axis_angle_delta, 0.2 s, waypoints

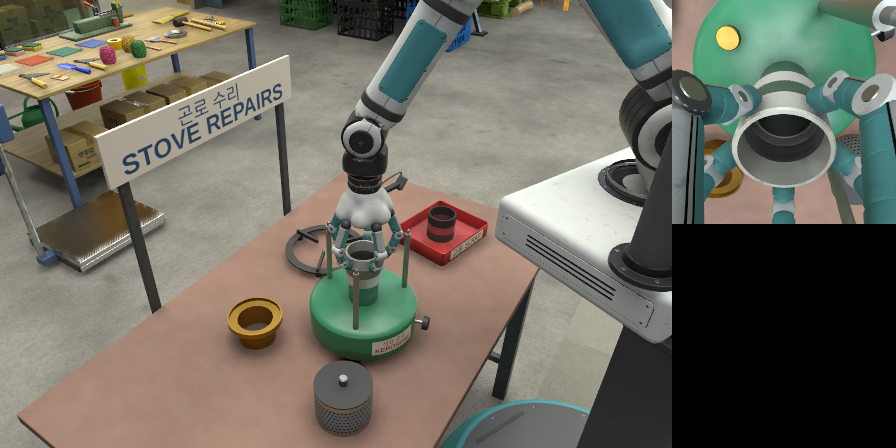R 367 321 841, 0 0 -100, -74 68 0, 61, tips 0 -38 146, 36 -12 145, 22 32 145, -23 32 145, -37 -12 146. Base. Camera -316 791 1476, 71 -42 -56, -52 -85 -2

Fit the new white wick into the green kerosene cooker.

position: 0.0 0.0 -0.6; rotation: 0.94 -0.34 0.03 0.1; gripper: 4.7; thumb: 0.0 2.4 -1.1; index: -3.3 1.1 -1.7; middle: -2.1 -2.9 -1.7; ring: 2.1 -2.8 -1.7; little: 3.4 1.1 -1.7
